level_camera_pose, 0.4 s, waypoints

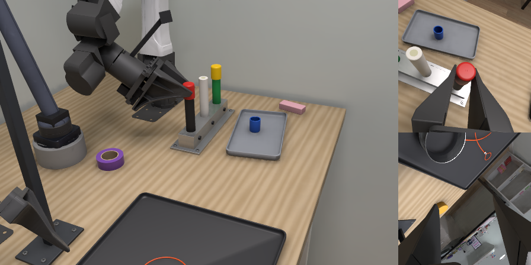R -183 333 289, 69 71 -14, 63 -50 60, 75. L -35 329 740, 78 61 -15, -19 0 -98, 23. Camera 458, -2 50 86, 100 4 0
R454583322569571486563450560075 L491582435578561485481500402023

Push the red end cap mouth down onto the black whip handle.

L491583435576561477471500404013
